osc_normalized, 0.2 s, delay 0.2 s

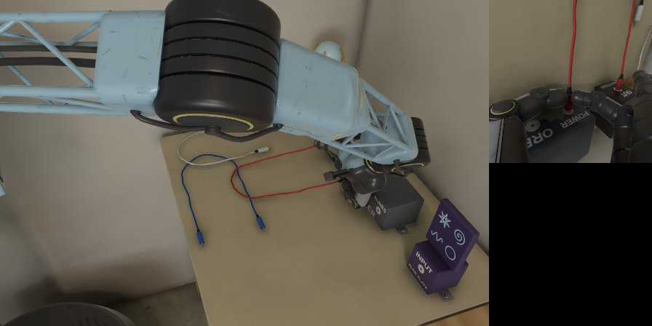R 826 -156 41, 12 55 -82, 18 80 57, 4, tips 0 -16 157, 30 99 175, 0 11 160, -30 102 174. Base. Camera 258 -677 757, 37 65 -67, 86 -50 -1

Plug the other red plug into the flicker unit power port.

[0.000, 0.000, 0.000, 0.000, 0.000, 0.000, 1.00, 0.000, 0.000, 0.000, 0.000, 0.000, 0.000, 0.000, 0.000, 0.000, 0.000, 0.000, 0.000, 0.000, 0.000, 0.000]
